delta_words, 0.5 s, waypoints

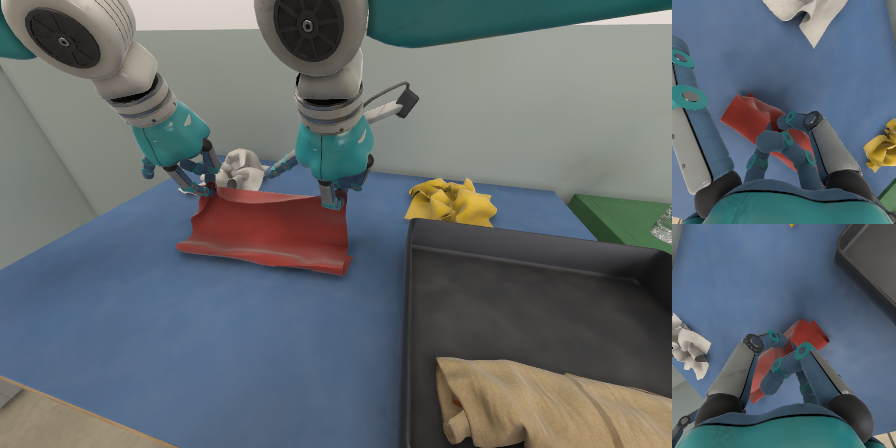R 6 171 307, 8 91 41, -31 42 -85, 0, tips 0 -6 122, -18 0 79, 0 7 122, -101 0 103. L -197 178 365, 9 90 42, 11 -43 90, 0, tips 0 -1 117, 98 0 106, 0 -13 126, 17 0 79. Base. Head 11 35. Camera 276, 0 58 81, 100 0 0

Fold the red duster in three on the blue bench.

R left 4 up 25 near 25 tipnear 2t500504497i500500500m500496498r500500500 L left 5 up 25 near 23 tipnear 2 tipleft 1 open 1t500500499i499500501m500503499r500500500 B500500500 E500500
